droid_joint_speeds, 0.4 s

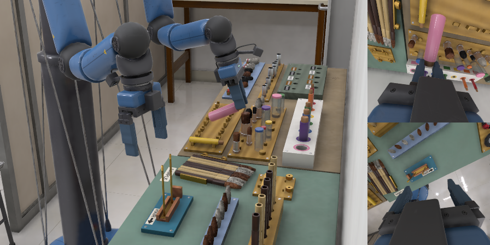R joints 23 19 99 3 -112 -22, 520 -390 200, 12 0 -99, 0 -100 0, 94. L joints -24 6 101 -12 -94 -141, 502 78 131, 29 9 -95, -30 95 0, 23. Torso joints 832. Base. Camera 1201 -1242 704, -52 76 -39, 83 56 -2

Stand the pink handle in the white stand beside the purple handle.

[0.00, 0.00, 0.00, 0.00, 0.00, 0.00, 0.00, -0.14, -0.02, 0.11, -0.52, 0.43, 0.11, 1.00, 0.000, 0.000, 0.000, 0.000]
